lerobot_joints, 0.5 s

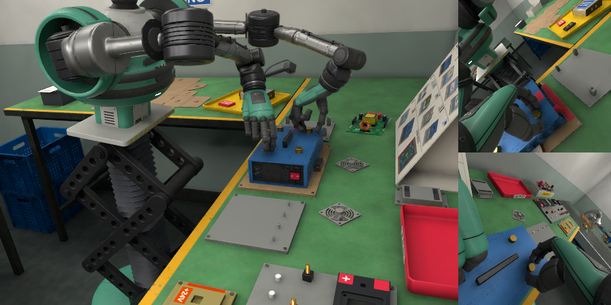R joints 105 11 -109 105 79 -106 158, 412 -27 90, 1 -1 -100, 42 -91 1, 27, tips 15 26 125, 24 67 126, 6 68 126, -10 40 66, -22 39 60. L joints 93 14 -98 55 111 -112 -146, 499 108 88, 0 0 -100, 99 -16 0, 27, tips 15 -25 124, 24 -68 125, 6 -68 125, -10 -40 66, -21 -39 60. Torso joints 241. Base. Camera 670 -931 492, -34 85 -41, 94 34 -8
{"right_j1.pos": 105.4, "right_j2.pos": 10.9, "right_j3.pos": -109.4, "right_j4.pos": 105.5, "right_j5.pos": 79.0, "right_j6.pos": -105.6, "right_j7.pos": 158.1, "right_grip.pos": 28, "right_thumb_x.pos": 15.0, "right_thumb_y.pos": 25.8, "right_thumb_z.pos": 124.7, "right_index_x.pos": 23.7, "right_index_y.pos": 67.2, "right_index_z.pos": 125.5, "right_middle_x.pos": 6.5, "right_middle_y.pos": 67.7, "right_middle_z.pos": 125.5, "right_ring_x.pos": -10.0, "right_ring_y.pos": 40.3, "right_ring_z.pos": 65.8, "right_little_x.pos": -21.7, "right_little_y.pos": 38.8, "right_little_z.pos": 59.6, "left_j1.pos": 93.3, "left_j2.pos": 14.5, "left_j3.pos": -97.6, "left_j4.pos": 55.4, "left_j5.pos": 111.3, "left_j6.pos": -112.3, "left_j7.pos": -146.0, "left_grip.pos": 28, "left_thumb_x.pos": 15.1, "left_thumb_y.pos": -25.4, "left_thumb_z.pos": 124.0, "left_index_x.pos": 23.9, "left_index_y.pos": -67.7, "left_index_z.pos": 124.9, "left_middle_x.pos": 6.2, "left_middle_y.pos": -67.8, "left_middle_z.pos": 125.0, "left_ring_x.pos": -9.9, "left_ring_y.pos": -40.1, "left_ring_z.pos": 65.7, "left_little_x.pos": -21.4, "left_little_y.pos": -38.7, "left_little_z.pos": 59.6, "t1.pos": 241.4, "forward.pos": 0.0, "left.pos": 0.0, "turn_left.pos": 0.0}

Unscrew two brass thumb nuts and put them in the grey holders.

{"right_j1.pos": 106.2, "right_j2.pos": 11.9, "right_j3.pos": -110.1, "right_j4.pos": 107.8, "right_j5.pos": 76.4, "right_j6.pos": -103.8, "right_j7.pos": 154.3, "right_grip.pos": 0, "right_thumb_x.pos": 15.1, "right_thumb_y.pos": 32.0, "right_thumb_z.pos": 124.8, "right_index_x.pos": 23.8, "right_index_y.pos": 56.4, "right_index_z.pos": 125.6, "right_middle_x.pos": 6.5, "right_middle_y.pos": 56.3, "right_middle_z.pos": 125.6, "right_ring_x.pos": -10.0, "right_ring_y.pos": 40.3, "right_ring_z.pos": 65.9, "right_little_x.pos": -21.0, "right_little_y.pos": 38.8, "right_little_z.pos": 59.0, "left_j1.pos": 92.7, "left_j2.pos": 15.5, "left_j3.pos": -96.5, "left_j4.pos": 55.3, "left_j5.pos": 112.8, "left_j6.pos": -111.2, "left_j7.pos": -141.3, "left_grip.pos": 15, "left_thumb_x.pos": 15.2, "left_thumb_y.pos": -32.0, "left_thumb_z.pos": 124.0, "left_index_x.pos": 23.9, "left_index_y.pos": -60.8, "left_index_z.pos": 124.9, "left_middle_x.pos": 6.2, "left_middle_y.pos": -60.1, "left_middle_z.pos": 125.0, "left_ring_x.pos": -9.9, "left_ring_y.pos": -40.1, "left_ring_z.pos": 65.9, "left_little_x.pos": -21.3, "left_little_y.pos": -38.9, "left_little_z.pos": 59.7, "t1.pos": 241.4, "forward.pos": -0.1, "left.pos": 0.0, "turn_left.pos": 0.0}
